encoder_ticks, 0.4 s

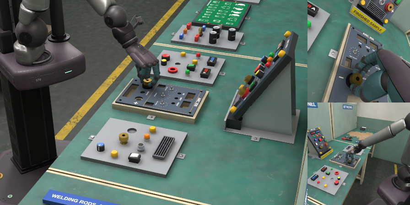R joints -44 15 -17 114 5 15 0, 472 234 49, 0 0 -100, 91 41 0, 19, tips 15 28 124, 24 63 126, 6 63 125, -10 42 56, -22 41 51. Torso joints 520. Base. Camera 1744 -599 870, -71 48 -51, 56 83 0
1548,2213,1854,3351,2110,2217,2048,19,15,28,124,24,63,126,6,63,125,-10,42,56,-22,41,51,520,0,0,2048

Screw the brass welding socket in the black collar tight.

1173,2299,1519,3315,1821,2346,2727,5,18,50,117,21,49,121,6,55,121,-10,42,56,-21,42,51,520,0,0,2048
